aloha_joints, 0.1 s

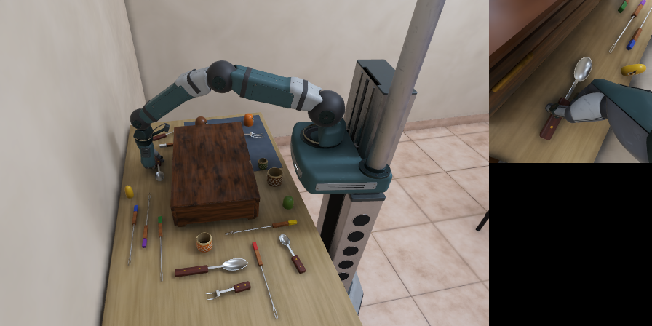R joints 11 70 57 48 -103, 689 -164 5, 9 -61 -78, 2 79 -62, 0, tips 53 36 121, 20 43 118, 5 40 64. Torso joints 699. Base. Camera 350 882 842, -3 -78 -63, -100 4 0
[0.199, 1.222, 0.997, 0.840, -1.806, 0.00, 0.053, 0.036, 0.121, 0.020, 0.043, 0.118, 0.005, 0.040, 0.064, 0.699, 0.000, 0.000, 0.000]

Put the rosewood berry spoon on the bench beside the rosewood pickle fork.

[0.199, 1.172, 1.033, 0.849, -1.806, 0.00, 0.045, 0.043, 0.121, 0.020, 0.047, 0.120, 0.005, 0.040, 0.065, 0.699, 0.000, 0.000, 0.000]
